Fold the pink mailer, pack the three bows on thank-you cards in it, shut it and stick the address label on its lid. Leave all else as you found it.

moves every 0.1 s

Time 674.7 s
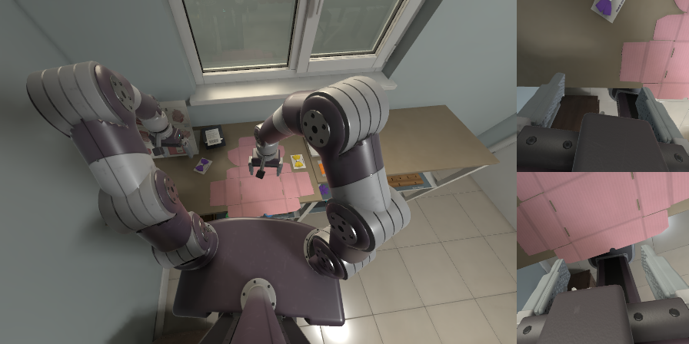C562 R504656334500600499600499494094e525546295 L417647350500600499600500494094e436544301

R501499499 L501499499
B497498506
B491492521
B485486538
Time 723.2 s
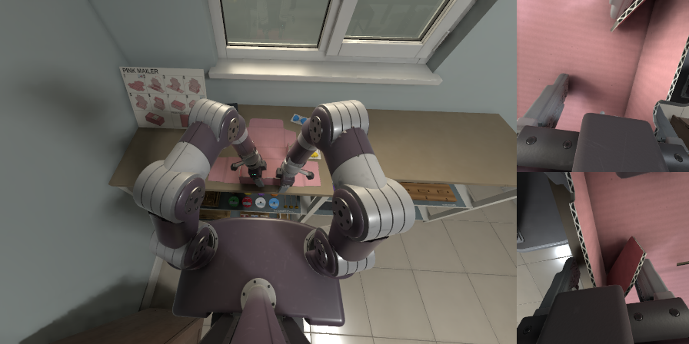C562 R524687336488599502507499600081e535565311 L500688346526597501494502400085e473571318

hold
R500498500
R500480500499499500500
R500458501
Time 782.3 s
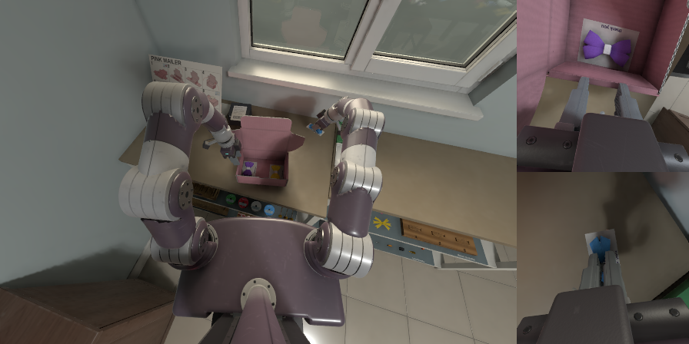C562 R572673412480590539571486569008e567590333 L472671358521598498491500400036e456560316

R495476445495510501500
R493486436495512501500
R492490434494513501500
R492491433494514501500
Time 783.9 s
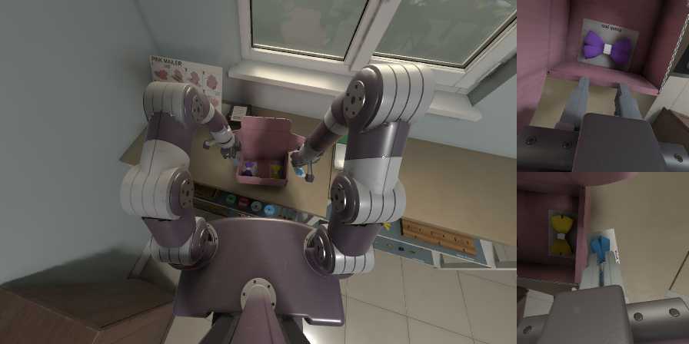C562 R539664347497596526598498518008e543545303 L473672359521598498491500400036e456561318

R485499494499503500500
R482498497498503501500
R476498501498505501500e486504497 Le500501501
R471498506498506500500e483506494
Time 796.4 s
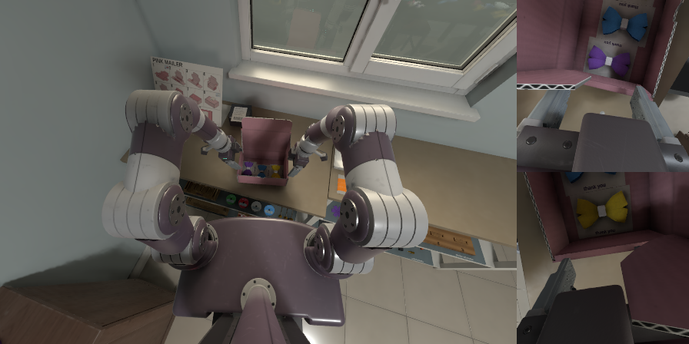C562 R534675351478597501507500600078e546565308 L475668358534593513495516401078e454558309

L523501514509498512500
L521501518507499510500
L517501518504500507500
L512501514502500503500
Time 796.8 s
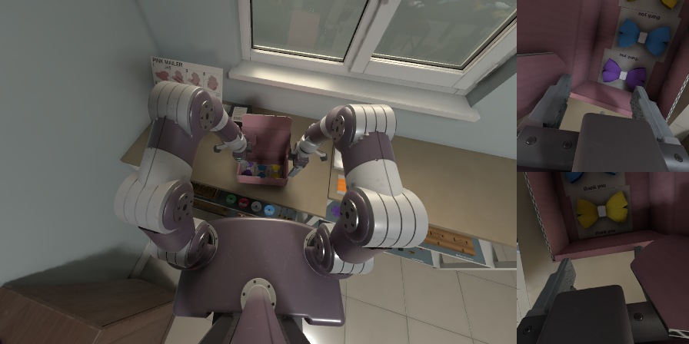C562 R534675351478597501507500600078e546565308 L484669364517595527494528404078e464556312

L507500509
hold
hold
hold
hold
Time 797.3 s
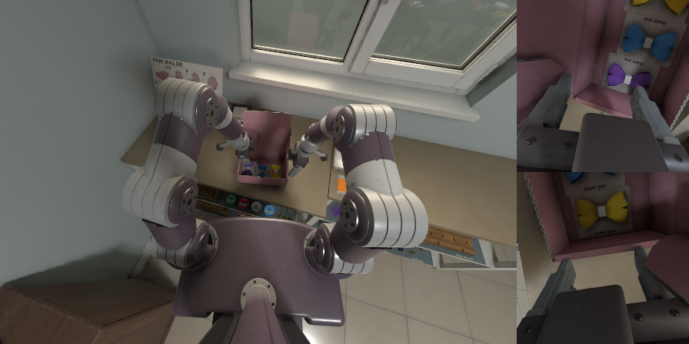C562 R534675351478597501507500600078e546565308 L486669366516595528494529404078e465556313

hold
hold
L501500502
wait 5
L500499501
L495498493499501498500
L490495482497501497500
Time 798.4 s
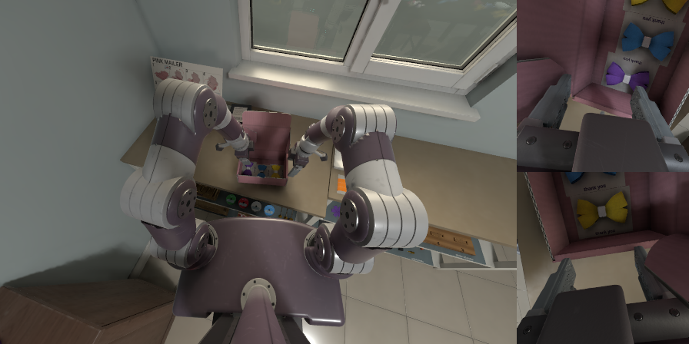C562 R534675351477597501507500600078e546565307 L484668364517595527494528404078e464556312

L492487468495501496500
L498477461494500497500
L506465472498496501500
L513455488502493505500
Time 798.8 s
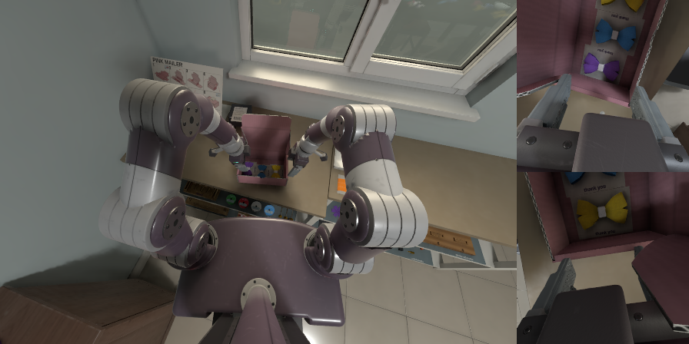C562 R534675352477597501507500600078e546565308 L483658351519595523496524403078e461547300

L517451497504491506500
L517450502505490507500
L517449507506489505500
L519451513506489503500
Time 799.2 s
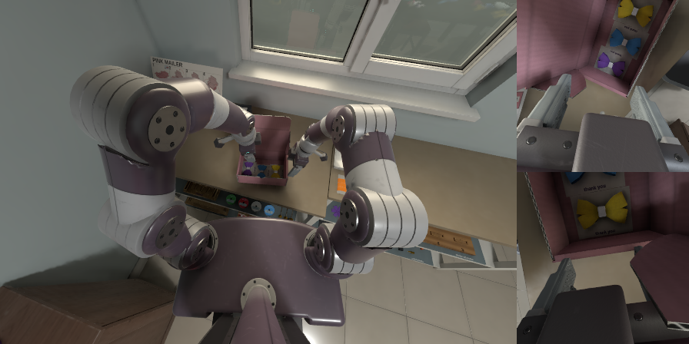C562 R534675352477597501507500600078e546565308 L490637351507594533508532406078e462537287

L521453519506490500500
L522456525506491498500
L523459529506492496500
L521464534505493496500
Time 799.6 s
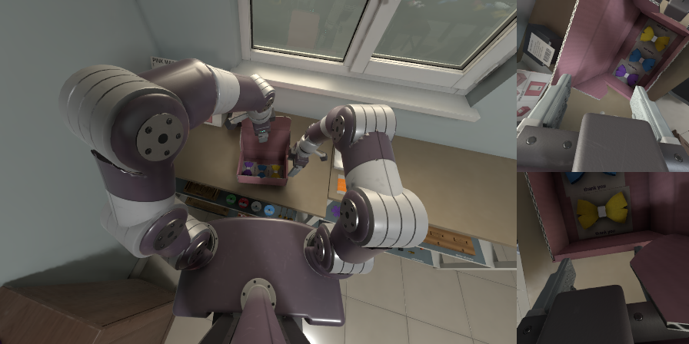C562 R534675352477597501507500600078e546565308 L500618361504591542521540411078e463536285

L516477543503495497500
L509490550502497499500
L505499546
L503503535
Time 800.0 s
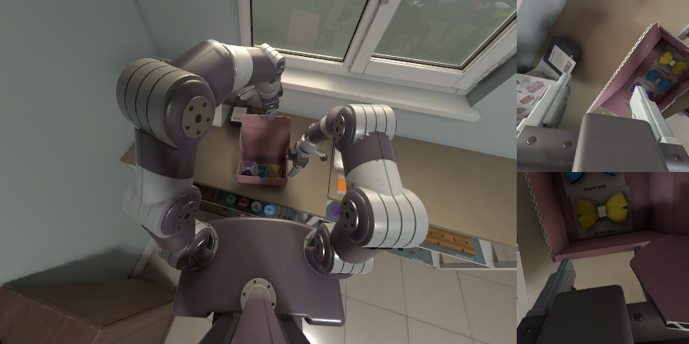C562 R534675351477597501507500600078e546565308 L504611377504590544527542413078e469541297

L501502520
hold
hold
hold
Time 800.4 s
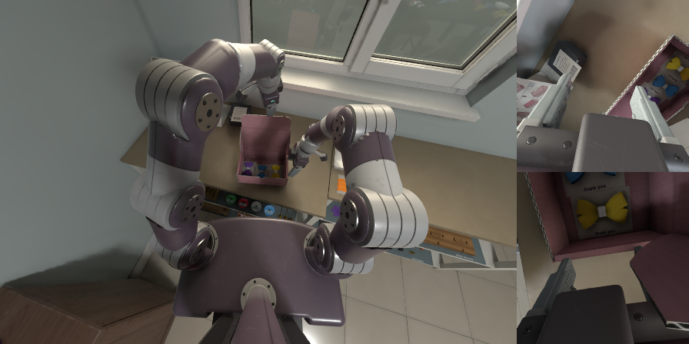C562 R534675351477597501507500600078e546565308 L505612384504589545527543414078e470543300

R500510498500501505500 L501506509497500500506
R500509498501501512500 L501510515494500500500
R500509498501501516500 L501511512495500500500
R500508498501501515500 L501508503498500500500
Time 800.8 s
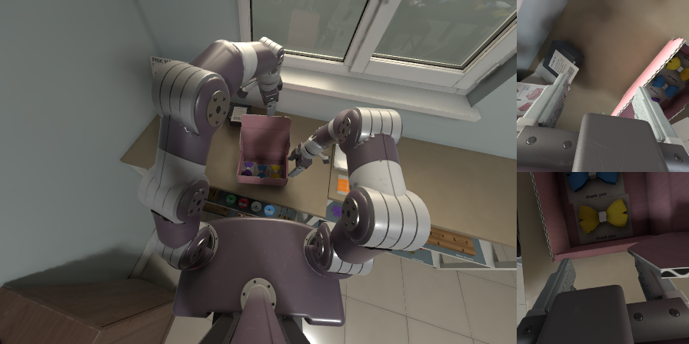C562 R534675351462592503508500600078e551567307 L505615388504592539527537411084e472546305

R500507498500501509500 L499505495
L499502491
L499501490
L499501491
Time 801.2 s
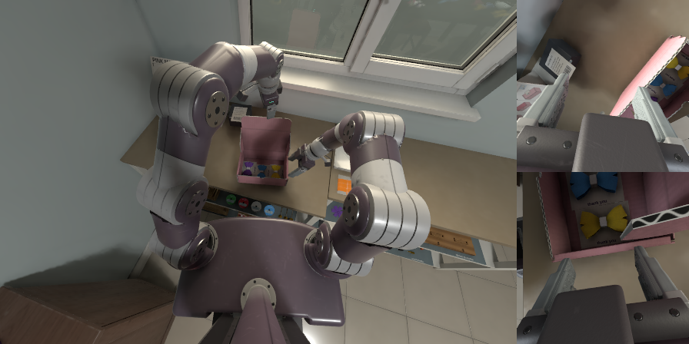C562 R534676351453588504508500600078e554570308 L505617385504592539527537411084e472545304

R499505498 L500502491499500500500
L500502491
L499501491499500500500
L499501491
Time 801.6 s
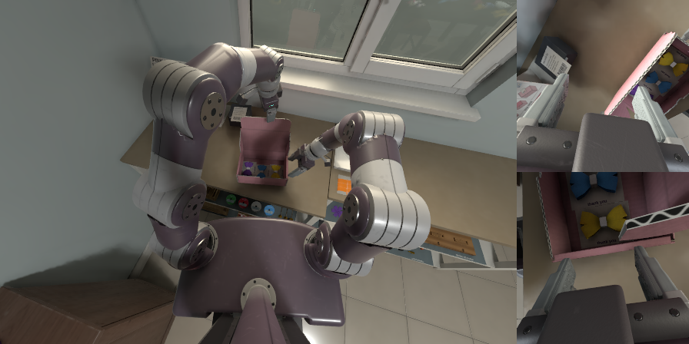C562 R534676351453588504508500600078e553569308 L505618381504592538527536411084e471544302

L499502491499500500500
L499502491
L499502491499500500500
L499502491
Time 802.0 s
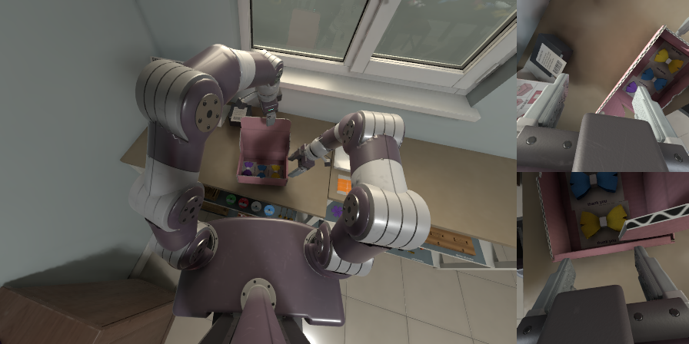C562 R534676351454588504508500600078e553569308 L504619378504593537526535410084e470543299

L499502491498500500500
L499503491
L499505489498500501500
L499506488498500501500
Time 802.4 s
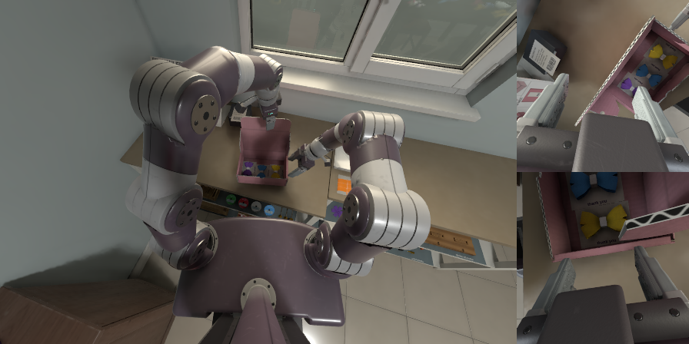C562 R534676351454588504508500600078e553569308 L504620374503594535526533409084e470542298

L499507487498500500500
L499509487498500500500
L499513486498500500500
L499518485498500500500
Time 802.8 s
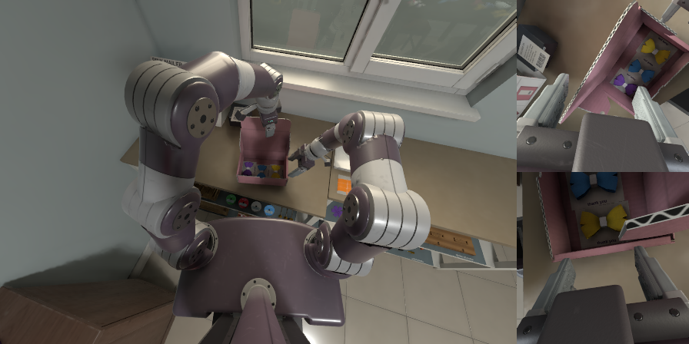C562 R534676351454588504508500600078e553569308 L503625368503594533526531409084e469541296

L499522487498500500500
L499525489
L499527493499500500500
L499536495496500501500
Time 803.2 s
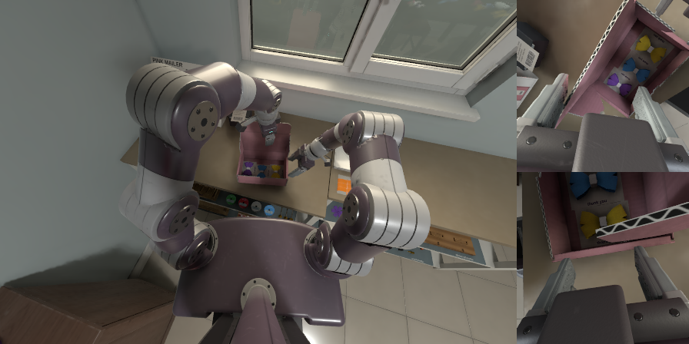C562 R534676352454589504509500600077e553570308 L503631365503594533526532409086e470542296

L500538504494500500500
L500527505495500499500
L500516503497500499500
hold
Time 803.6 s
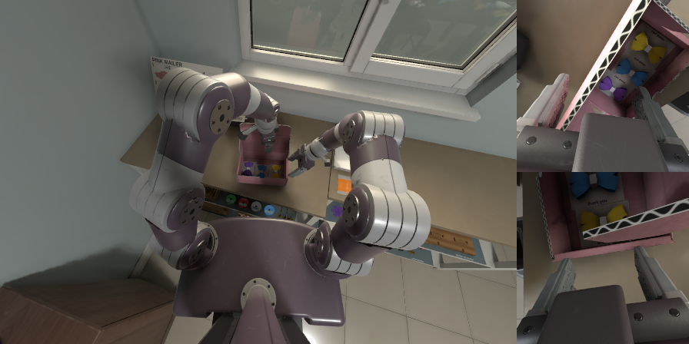C562 R534676351454588504508500600077e553570308 L503645365502596527526525407085e473547303

hold
hold
R499506499 L499505496501500500500
R499507499 L499507493503500500500
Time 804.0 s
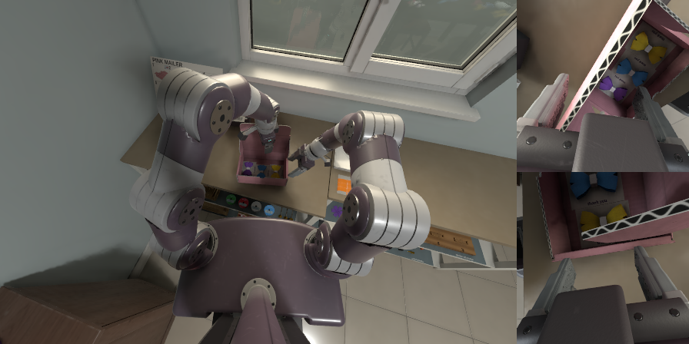C562 R534676351454588504508500600077e553570308 L503645365502596528526526407085e473547303

L499508494507500499500
L499509498510500499500
L499508503512500499500
L499506506513500499500
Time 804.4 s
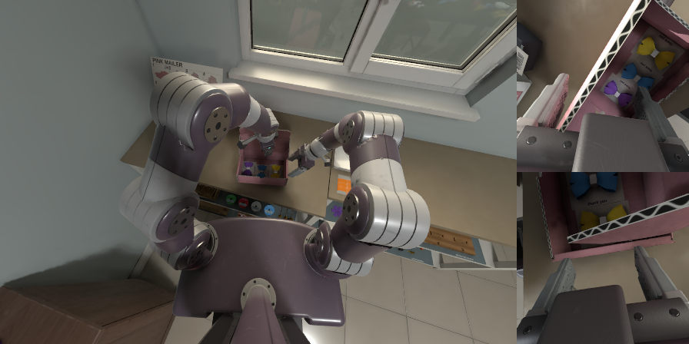C562 R534676352453588504508500600077e553570309 L503646364504590543527541413085e473546298

L499505507514500499500
L500505509514500499500
L500504511515500499500
L500504512515500499500
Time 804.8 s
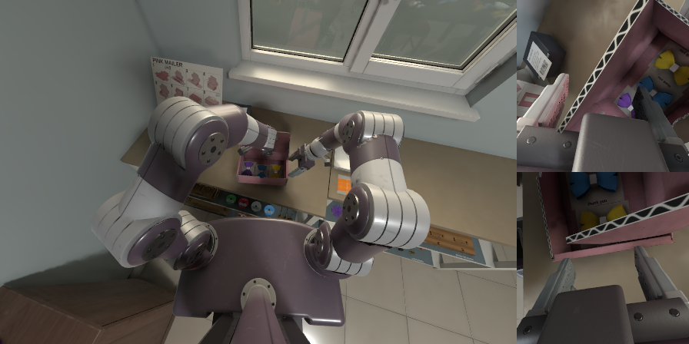C562 R534676352453588504508500600077e554570309 L504646367505580559527556422084e471553292

L499505513515500499500
L499506515515500499500e499522497
L499506515515500499500
Re499502502 L500506514515500499500e502522501
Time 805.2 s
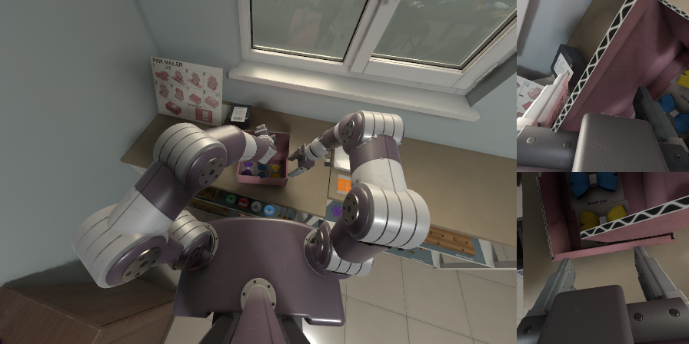C561 R534676352453588504509500600077e553570309 L504646372507562578528574439086e469562289

L500505513515499499500
L500504511514499498500e506517506
L500503507509499498500
hold
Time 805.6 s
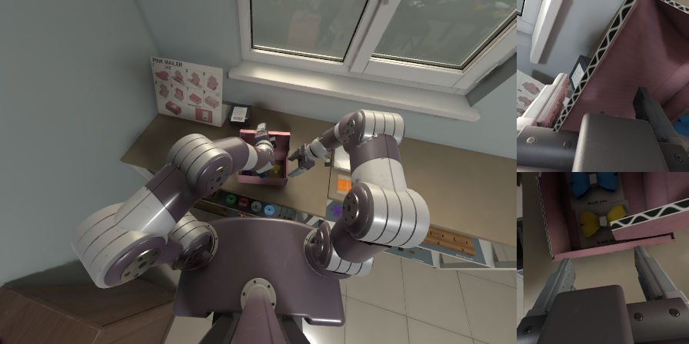C562 R534676352453588504509500600077e553569309 L504646376508546588529584454086e471568290

L499503502501499499500
hold
hold
L498501499489499500500
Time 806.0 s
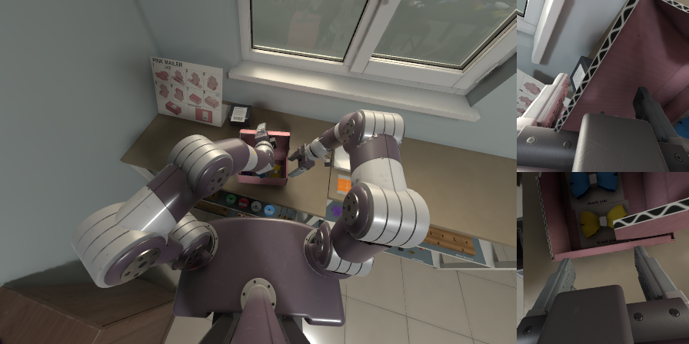C562 R534676352453588504509500600077e553569309 L504646376508545589529584455086e471568290

L498498495478499501500
L498496494474499502500
L498493495474499502500
L498481495477499501500
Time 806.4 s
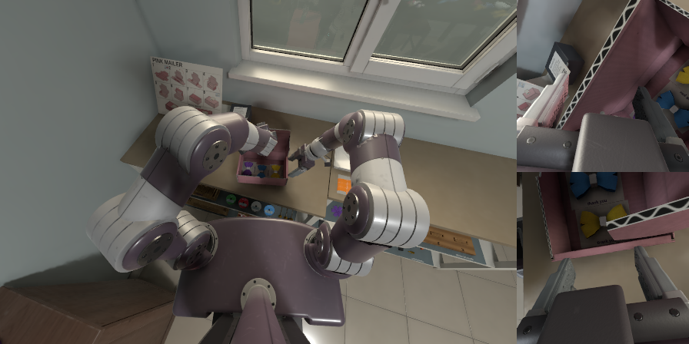C562 R534676351453588504509500600077e553569309 L504645373505573568527565429084e472554294

L499470494481499500500
L499459492484499500500
L500452491486500501500
L501450494488501501500
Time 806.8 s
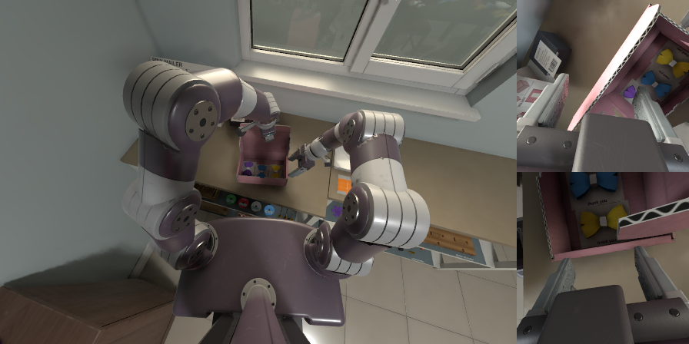C562 R534676351453588504509500600077e553569308 L503628369503587549527546416084e469540294

L501451499490501500500
L502466511493500500500
L502483524495500500500
L502494522497500500500
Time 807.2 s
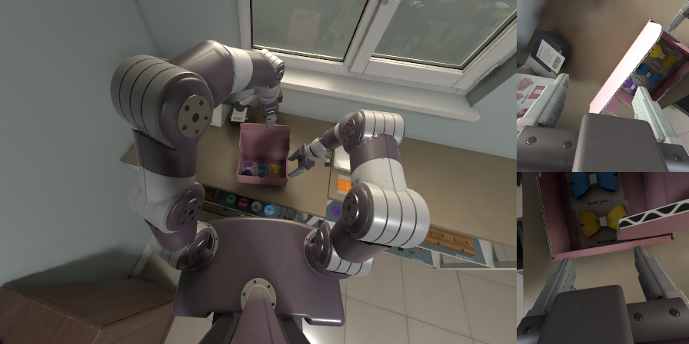C562 R534676352453588504509500600077e554569309 L504614372503592539527537411084e469539296

L500498510
L499498502500500500500
hold
L500500500
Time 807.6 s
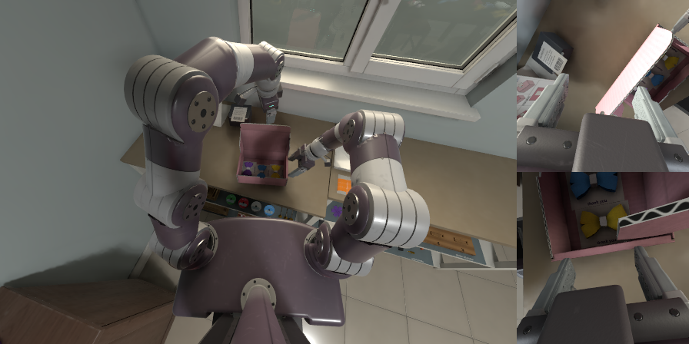C562 R534676351453588504508500600077e554569308 L504614376503593537526535410084e469540298

L500505504
L501512508499500500500
L500513507498500500500
L500511501
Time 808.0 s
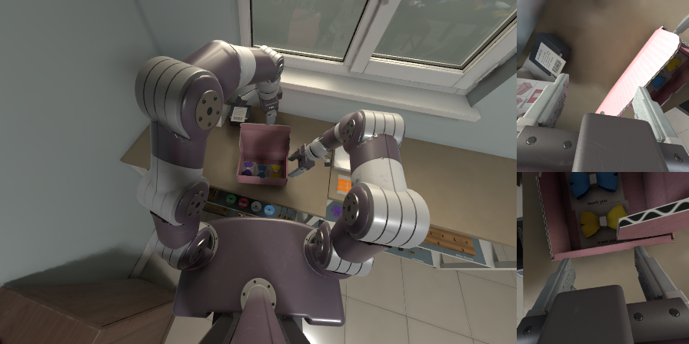C562 R534676351453588504508500600077e553569308 L504618378503593536526534410084e470542301

L499508495499500500500
L499506492
L499507490499500500500
L499509488
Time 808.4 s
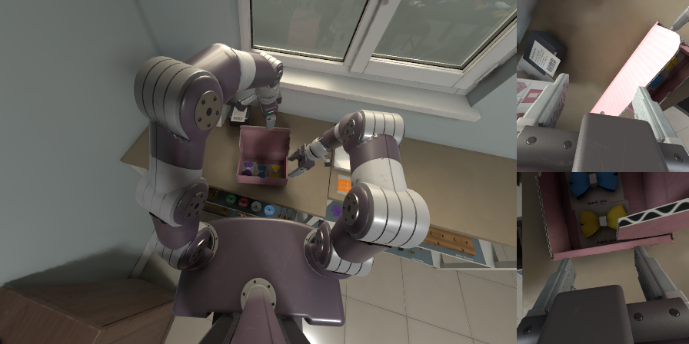C562 R534676351453588504508500600077e553569308 L504620375503594534526532409084e470542300

L499510488498500500500
L499510488
L499514486498500501500
L498518485
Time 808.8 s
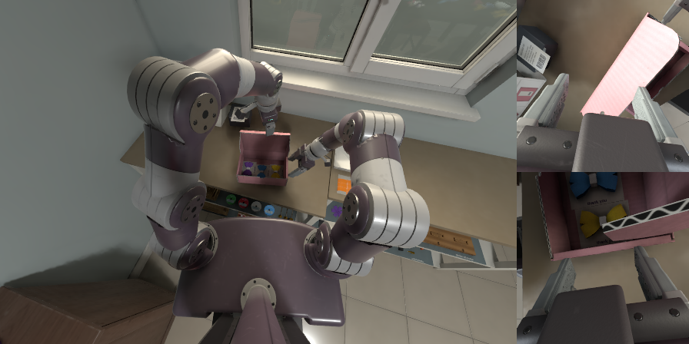C562 R534676351454588504508500600077e554569309 L504625369503595532526530408084e470541298

L499522486499500500500
L499525488
L499528492499500500500
L499529496
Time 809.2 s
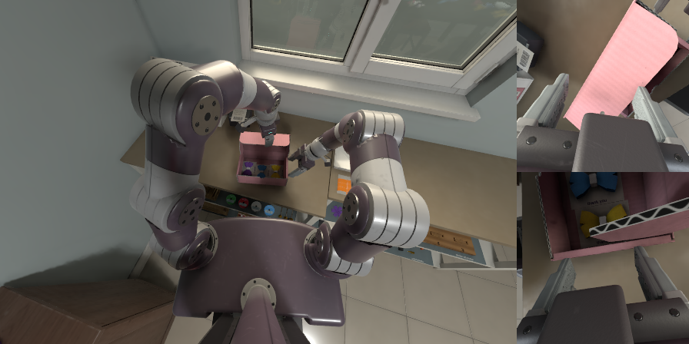C562 R534676351454588504508500600077e554569309 L503635364503595530526529408084e471542298

L500529501498500501500
L500528504496500501500
L500519504497500500500
L499508502499500500500
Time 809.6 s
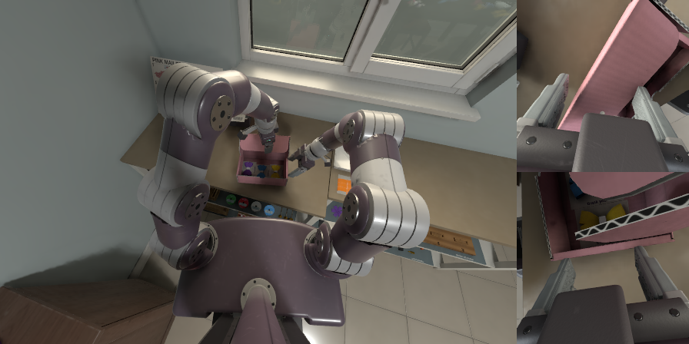C562 R534676351453588504509500600078e553569308 L503645365503597526526524407084e474546304

L499502500
hold
L499500500500500500468
hold
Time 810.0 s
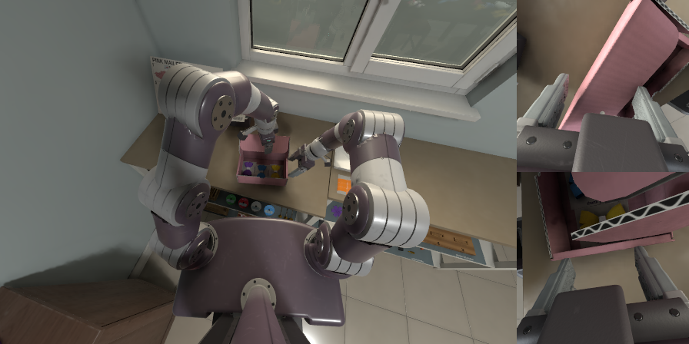C562 R534676351453588504509500600078e553569308 L503646365503597526526524406084e474546304

hold
hold
hold
L502500500501504501500
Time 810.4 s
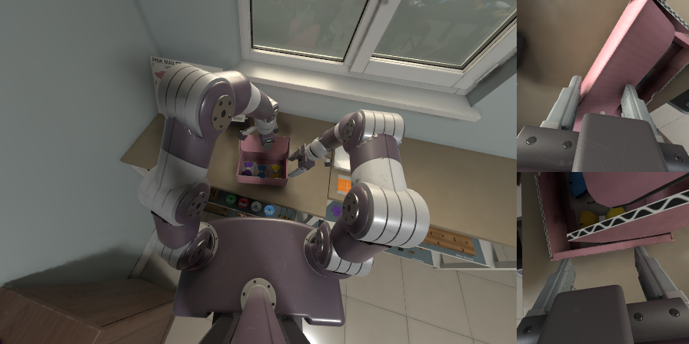C562 R534676351454588504508500600078e553569308 L503646365503597525525524406053e474546304

L504500499501511503500
L506500498500515504500
L507501498500516505500
L507502497500515504500
